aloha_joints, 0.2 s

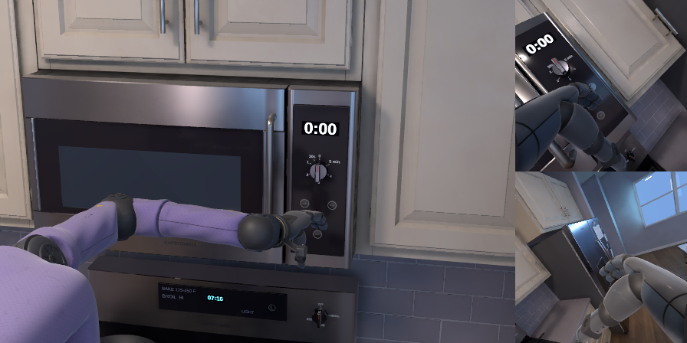R joints 49 37 -28 138 52 -72 101, 402 -73 1553, 9 91 -40, 100 -9 2, 83, tips 17 -11 104, 26 92 107, 7 92 107. L joints 31 88 -31 100 14 -81 89, 429 704 1460, 23 55 -80, -26 -76 -60, 83, tips 17 11 104, 26 -92 107, 7 -92 107. Torso joints 699. Camera 628 -852 2094, -19 94 -29, 98 20 0
[0.549, 1.529, -0.547, 1.749, 0.251, -1.419, 1.552, 1.00, 0.017, 0.011, 0.104, 0.026, -0.092, 0.107, 0.007, -0.092, 0.107, 0.860, 0.647, -0.497, 2.401, 0.916, -1.251, 1.770, 1.00, 0.017, -0.011, 0.104, 0.026, 0.092, 0.107, 0.007, 0.092, 0.107, 0.699]

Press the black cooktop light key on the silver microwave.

[0.549, 1.529, -0.547, 1.748, 0.252, -1.419, 1.552, 1.00, 0.017, 0.011, 0.104, 0.026, -0.092, 0.107, 0.007, -0.092, 0.107, 0.860, 0.647, -0.497, 2.402, 0.916, -1.251, 1.770, 1.00, 0.017, -0.011, 0.104, 0.026, 0.092, 0.107, 0.007, 0.092, 0.107, 0.699]
